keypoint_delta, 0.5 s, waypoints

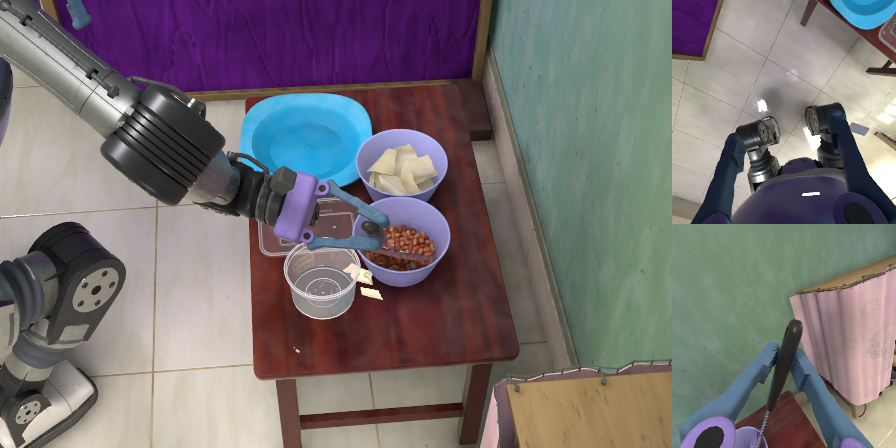R 34 978 796, 94 5 -34, -31 54 -78, 13. L -444 957 1235, 0 100 0, 76 0 -65, 100. Camera 1271, -1 77 64, 100 2 0

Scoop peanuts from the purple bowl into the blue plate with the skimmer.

R501530505495509490504497512 L500500500
